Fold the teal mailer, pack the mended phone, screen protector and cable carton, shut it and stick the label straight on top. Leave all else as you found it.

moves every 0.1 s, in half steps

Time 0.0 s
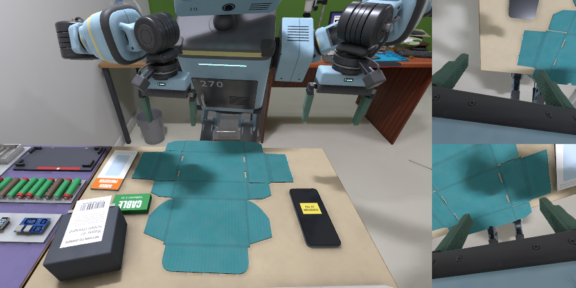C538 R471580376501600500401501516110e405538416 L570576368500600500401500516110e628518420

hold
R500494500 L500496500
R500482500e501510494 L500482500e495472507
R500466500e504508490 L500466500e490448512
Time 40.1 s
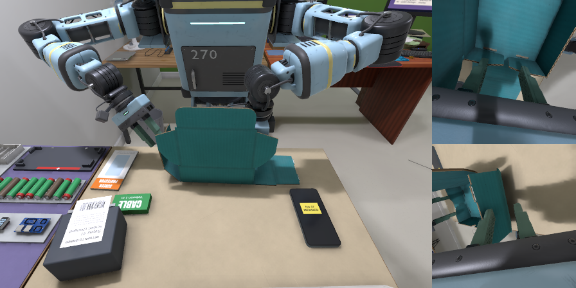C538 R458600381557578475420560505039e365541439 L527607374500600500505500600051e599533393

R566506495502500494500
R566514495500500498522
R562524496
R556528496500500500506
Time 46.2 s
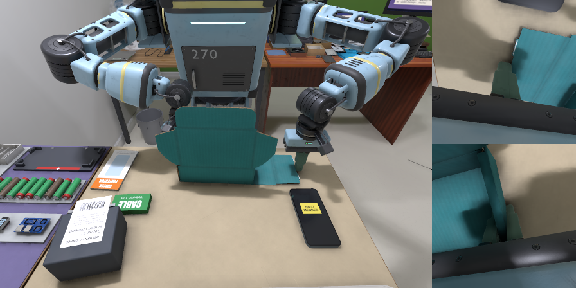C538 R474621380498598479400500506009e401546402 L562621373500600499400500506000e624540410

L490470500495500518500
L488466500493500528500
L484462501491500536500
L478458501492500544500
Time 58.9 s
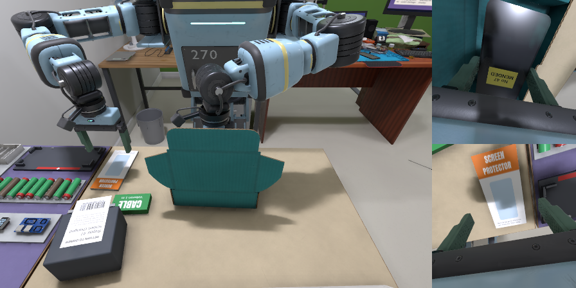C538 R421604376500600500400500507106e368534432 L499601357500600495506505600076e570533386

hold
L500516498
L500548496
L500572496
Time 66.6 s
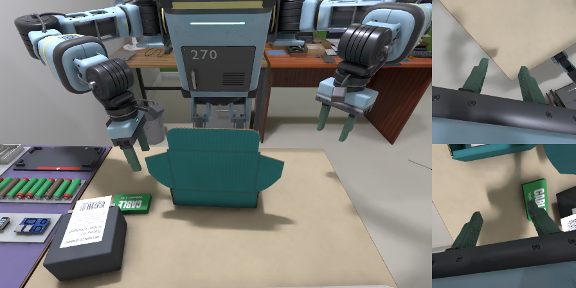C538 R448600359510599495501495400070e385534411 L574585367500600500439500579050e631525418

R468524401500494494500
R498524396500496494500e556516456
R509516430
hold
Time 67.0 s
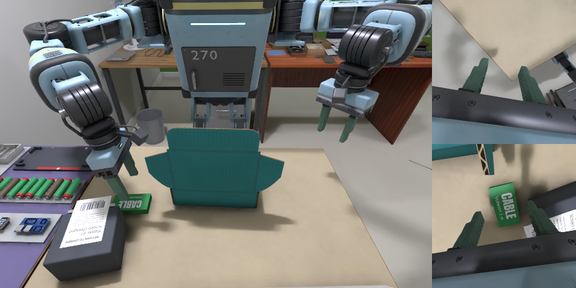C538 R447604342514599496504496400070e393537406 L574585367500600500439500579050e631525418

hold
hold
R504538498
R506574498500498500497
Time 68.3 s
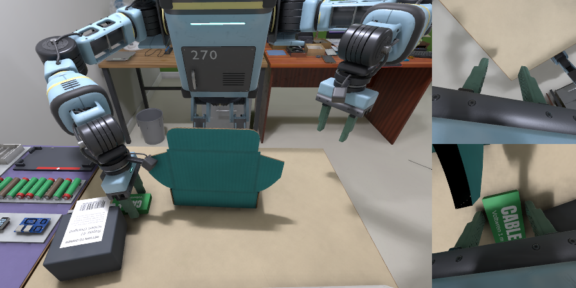C538 R448622342514599496505495400061e396547405 L574585367500600500439500579050e631525418

hold
hold
R500500500500500500460
R500500500500500500460
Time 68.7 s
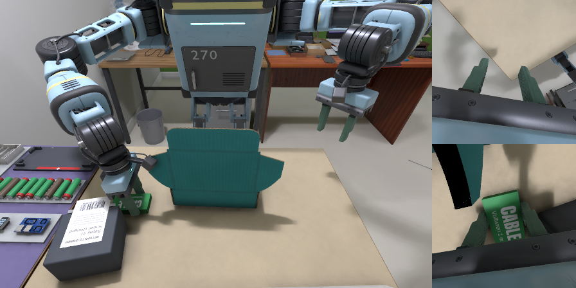C538 R448622342514599496505495400051e396547405 L574585367500600500439500579050e631525418

R500500500500500500490
R500500500500500500490
R500500500500500500490
R500500500500500500490
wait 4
R499470514e484476507
R499440532500502500500
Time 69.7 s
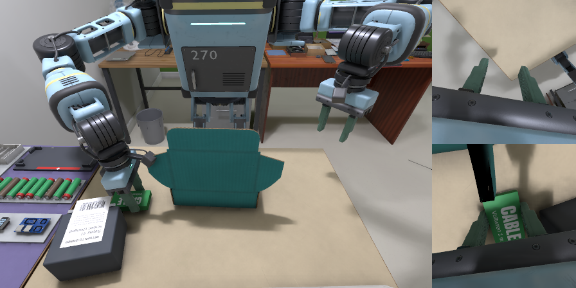C538 R448618344513599495504494400051e395545405 L574585367500600500439500579050e631525418

R502426556500504500500
R509434576502506500500
R517436581502506500500
R531440577502506498500e475466519
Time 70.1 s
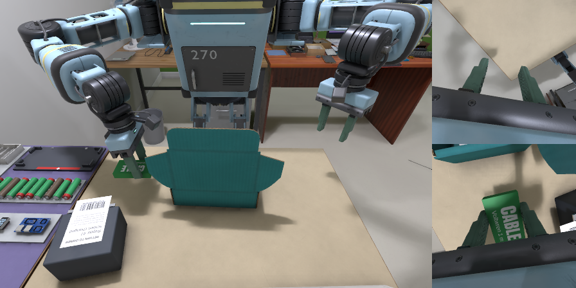C538 R450603359513599494500494400051e386537411 L574585367500600500439500579050e631525418

R560454556502506498500
R587472531502504500500
R604486508
R608496494500502500500
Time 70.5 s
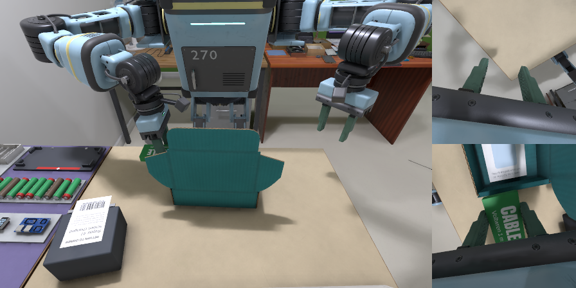C538 R469598364513599495498495400051e392534406 L574585367500600500439500579050e631525418

R608500490500504500500e584498451
R606498492e586496457
R606498492500502498500e589498463
R604502490500502498500
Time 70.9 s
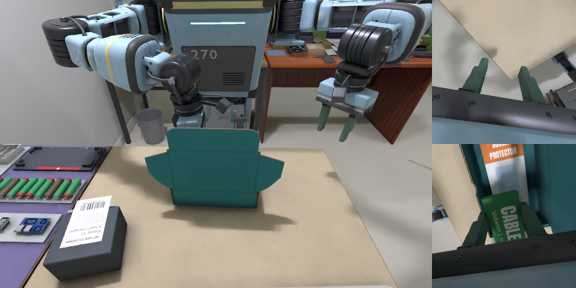C538 R492598363513599495495495400051e411534396 L574585367500600500439500579050e631525418

R590514487
R569526483498502500500
R540522488
hold
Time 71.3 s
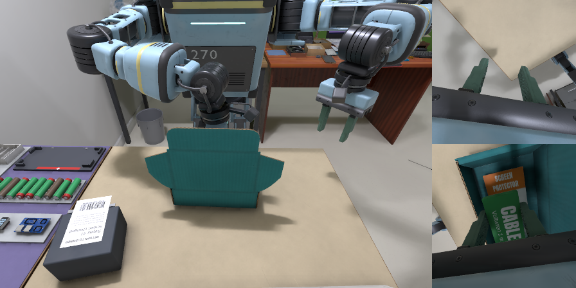C538 R505602360513599494494495400051e426537393 L574585367500600500439500579050e631525418

hold
hold
R500526496
R500552494
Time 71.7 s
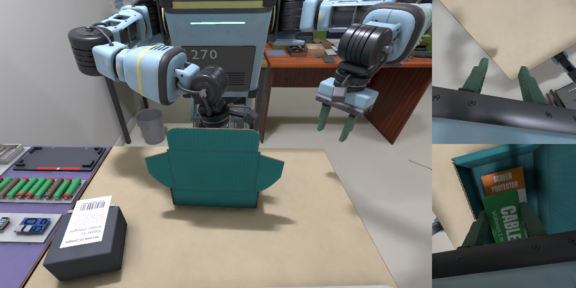C538 R504605360513599494494495400051e426538393 L574585367500600500439500579050e631525418

R500562496e506528502
R498554498
R498542500
R500530500
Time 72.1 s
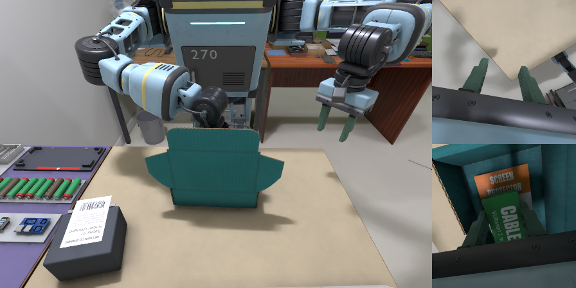C538 R504616359513599494494495400051e427544393 L574585367500600500439500579050e631525418

R500516500
R500506500
hold
hold
R500504500502500500511 L478492489498514504500
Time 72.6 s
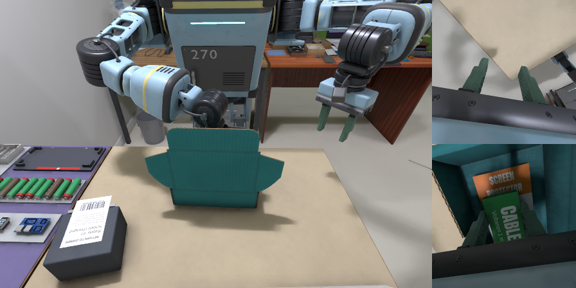C538 R504617359513599494494494400051e428545393 L574585367500600500439500580050e631525418

R500496500 L453482480496526510500
R500456500 L443476474496532510500
R496412500 L445476476496532510500
R480400499500500498500e468442501 L445476478496534512500
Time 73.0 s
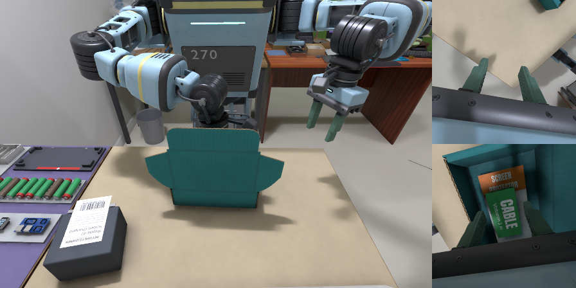C538 R504605359514599494494495400062e426541393 L562580362492600498460498592050e626524413

R458412502500500498496 L445478478496534512500
R434426499502500496500 L443478478496532510500
R416438499504500494500 L443478476496532510500e467492471
R408442498504500494500 L443478476498532510500e465492471
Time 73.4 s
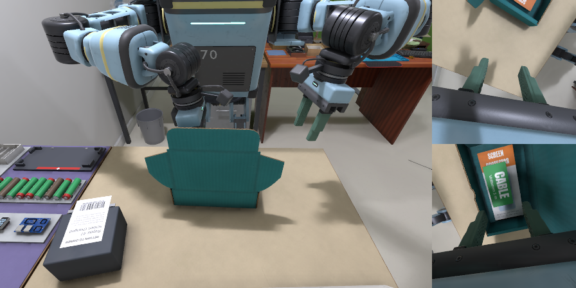C538 R488590359517598495494496400058e412532396 L550575357483599499484498599050e620523407

R408442498504500494495 L445476476496530510500e463494471
R410442497504500494500 L449480472496528510500e461496471
R410442497504500494500 L451486466498524508500
R415444485502500494500 L454494456498516506500
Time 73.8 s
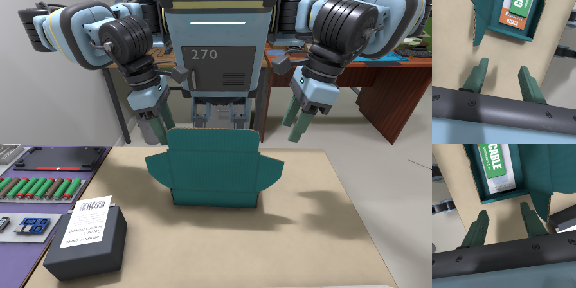C538 R469577358522598498494499400053e396528404 L539571350477597502503499600050e611522400

R427450469502500494500 L460498449498510504500
R468474439e514488491 L468502447
R507494418502500500497e555492466 L472506449
R520504439 L485504465
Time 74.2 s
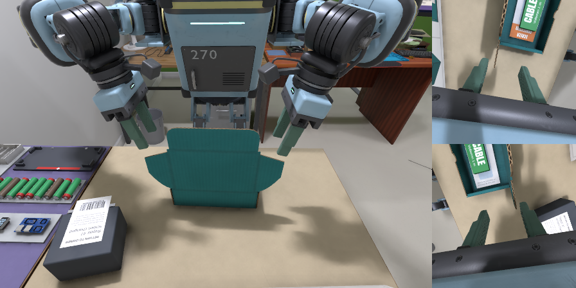C538 R464572345524597499494501400050e397526403 L532572339476597502506499600050e600523394

R511502476 L495502486
R502500498498500500500
hold
hold
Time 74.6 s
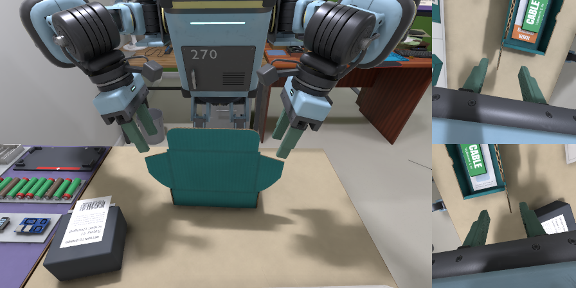C538 R464572344524597498494500400050e399526402 L532572339476597501506500600050e598523393

hold
hold
hold
R504522496 L496520494500500500497
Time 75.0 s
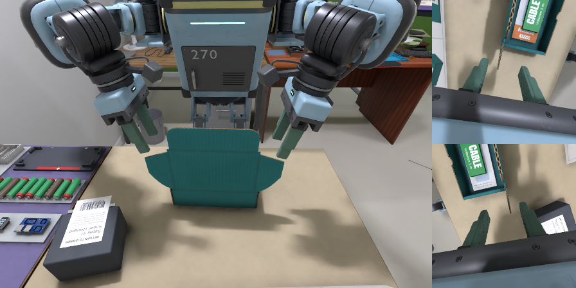C538 R464572344524597498494500400050e399526402 L532572339476597501506500600050e598523393

R510544490500500500494 L490542490
R512558490 L486558493500500500497
R512550494 L488552496
R508532500 L492532500e496508498
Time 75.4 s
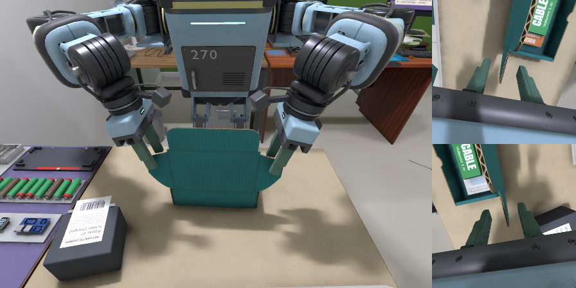C538 R467583342524597499494500400044e401531401 L529583337476597502506500600044e596529392

hold
hold
R500500500500500500480 L500500500500500500480
hold
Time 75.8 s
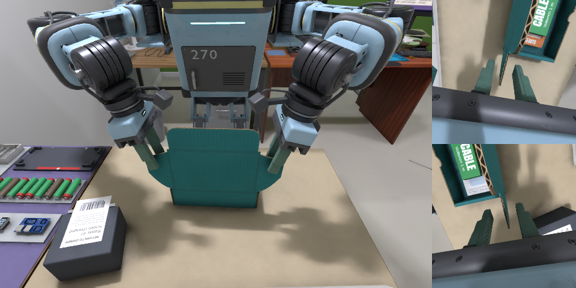C538 R467584342524597498494500400031e402532400 L529583337476597501506500600024e596528392

hold
hold
R500500500500500500476 L500500500500500500476
hold
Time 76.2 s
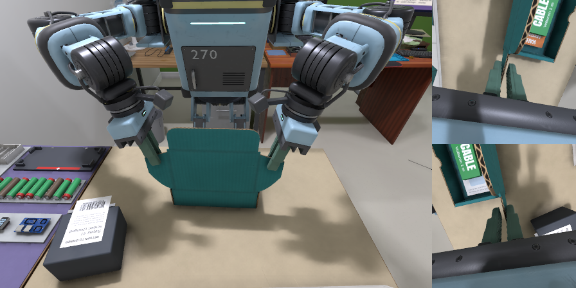C538 R467584342524597498494500400004e402532400 L529583337476597501506500600004e596528392

hold
hold
L500500500
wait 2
R500500506500520500500 L500500504500480500500
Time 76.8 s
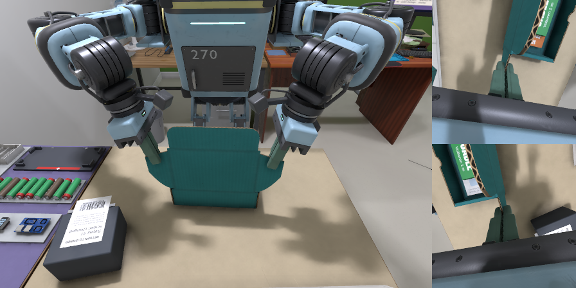C538 R467584342524597498492500400002e402532400 L529583338476597501505500600002e596528392

R502500510500540500500e484488509 L500500510500460500500
R505500516500560500500e480484511 L499500516500440500500
R509500518502574500500e482486511 L495500518500426500500
R511500520502582500500e490488506 L491500520500416500500
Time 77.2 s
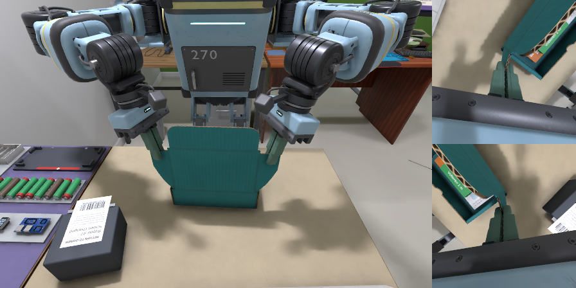C538 R468584346521597487448499415002e398529403 L529583341478597489458500591002e601526394

R515500517502586500500e502486500 L489500518500414500500
R519502517500586498500e510484496 L485500519498414500500
R521502517500586498500 L483502519496414502500
R523504517496584498500 L481502519494416502500
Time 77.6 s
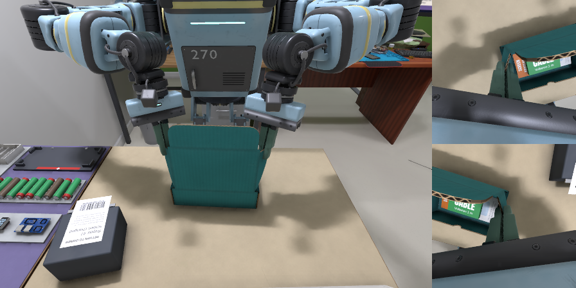C538 R471584349509596474407499463002e399526402 L526583345488596476412501548002e600522394

R523506517492578496500 L479504519488422504500
R523510521482570495500 L481508521480430507500e478486493
R521514525474558493500 L483510525472442509500
R515520529464540493500e512506494 L487518529462460509500
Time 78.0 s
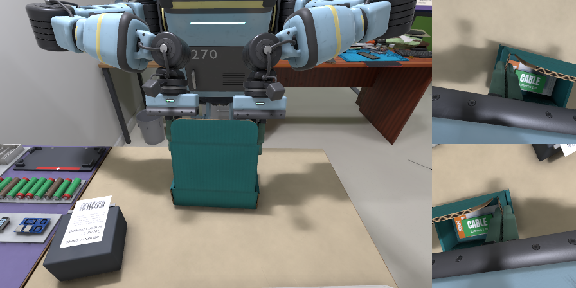C538 R475585353495589456401501512002e404526400 L523585349499590456400499500002e596520393

R511526534458522496500 L493524534454478508500
R507532534454508500500 L495528536452492506500
R505534534454502502500 L497530532452500504500
R505536530458498502500e522540489 L497532526456502502500e482540491
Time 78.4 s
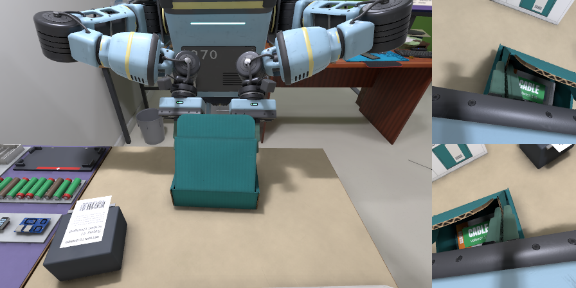C538 R476591360492567426402507517002e405531399 L523591356499568427400493495002e596526392

R505534524462498503500e526538489 L497530522460502502500e476540489
R505524516478498501500 L495518516476502501500
hold
L494502502
hold
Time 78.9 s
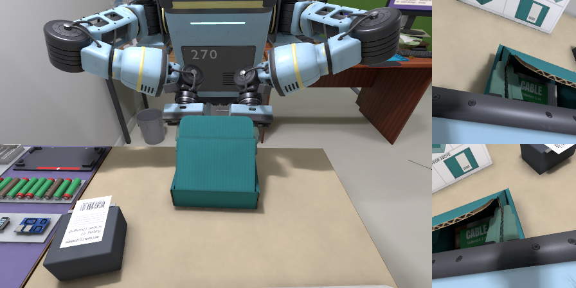C538 R476594362492555417402509516002e409536397 L523594359499556417400491496002e592532390

L494502502502504498520
hold
L496500500
L500500500500500500500
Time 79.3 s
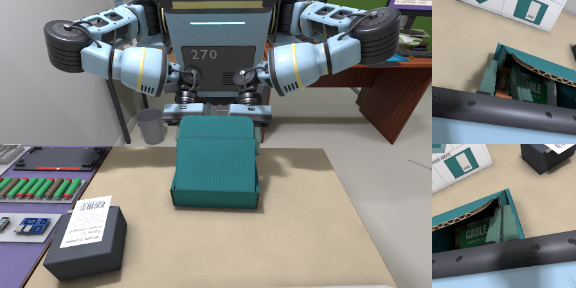C538 R476594362492555417402509515002e409537397 L522594359498556417400492497022e592532390

L502496502500500500503
L509478524504506492500
L524456547509514484505
L544448542517528469500e555422528
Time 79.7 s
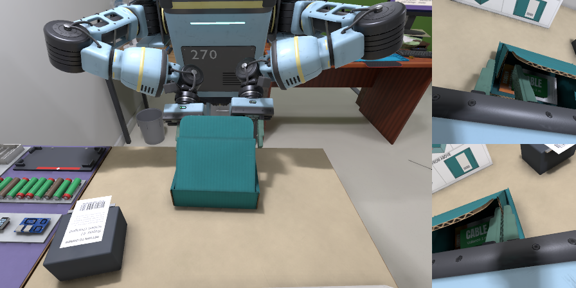C538 R476594362492555417402509515002e409537397 L524589364497559419400497502030e595528392

L561452522522540457505e572404547
L566456507526546451500
L560458504528550451504
R502504504 L532460497530552455500
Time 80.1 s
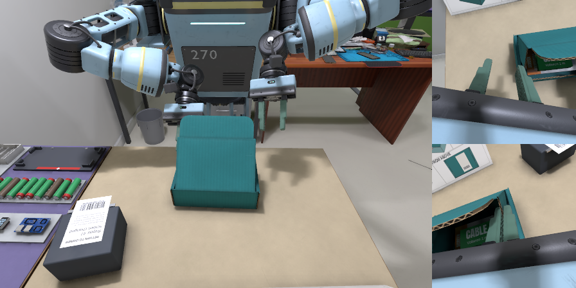C538 R476594362492555417402509515002e409537397 L537580367494574433411526537039e611509403

L504462488530554459505
L479464481533556463500
L465466477533558467504
L459466476535558467500
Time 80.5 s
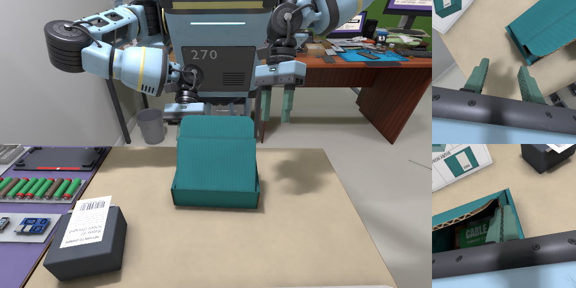C538 R477594362492555417402509515002e409537397 L534572364493589454443534575048e608497407

L455468478535558469503
L437480478531554473500e416492461
L417496479527550479500e400506454
L403510482523544485500e392518454
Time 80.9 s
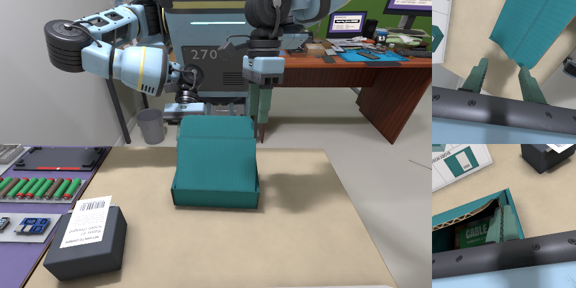C538 R477594362492555417402509515002e409536397 L520567359498598478484521596051e591495399

L399520486518536491503e392530458
L410524495512526496500e407528470
R500504500502500502522 L426526509508516498500
R498506502502494506500 L456520510504508498500
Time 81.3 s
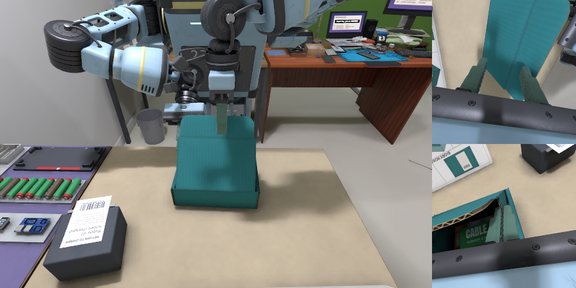C538 R476594362492555417401508515003e409537397 L501572358499599489505511599054e571501393

R498504504504490510519 L484508505
R501496532502490508500
R504498562500492506500e508500496
R502522564498486502500e504510498
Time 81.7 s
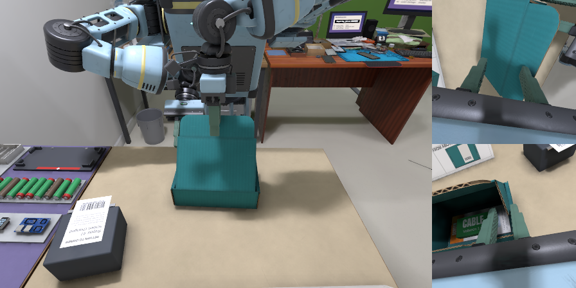C538 R477594369495556417400503508022e409536397 L499573358500599490506510599054e569502392

R502546544496474502491
R498544512496454500500
R496526488494436500495e398492552
R497516472492434500500e388496566
